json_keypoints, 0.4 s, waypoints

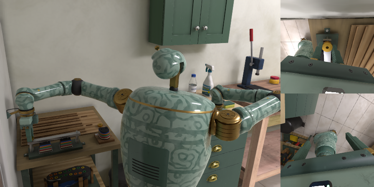R 432 -129 936, 0 0 -100, 0 -100 0, 110. L -194 609 955, 0 0 -100, 76 65 0, 29. Base. Camera -859 -369 1564, 83 46 -33, 49 -87 2
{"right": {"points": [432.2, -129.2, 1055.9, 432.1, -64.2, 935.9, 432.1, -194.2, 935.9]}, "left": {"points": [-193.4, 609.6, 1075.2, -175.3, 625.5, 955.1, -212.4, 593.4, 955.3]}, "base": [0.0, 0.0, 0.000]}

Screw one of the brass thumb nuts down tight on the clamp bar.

{"right": {"points": [432.3, -128.8, 1055.9, 432.2, -63.9, 935.9, 432.2, -193.9, 935.9]}, "left": {"points": [-193.2, 609.7, 1074.9, -173.0, 605.0, 954.7, -215.1, 614.2, 955.0]}, "base": [-0.1, 0.1, 0.000]}
